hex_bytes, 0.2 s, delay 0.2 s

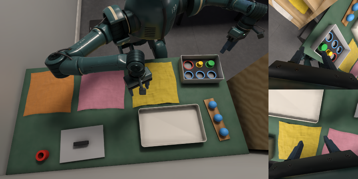R 14 653 238, 7 98 -16, -90 0 -44, 70. L 503 700 490, -20 92 -35, -82 -35 -46, 60. Base. Camera 798, -1 94 34, 100 1 0

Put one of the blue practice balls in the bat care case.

8008008008008008005CC8949608977767E782A744800800800
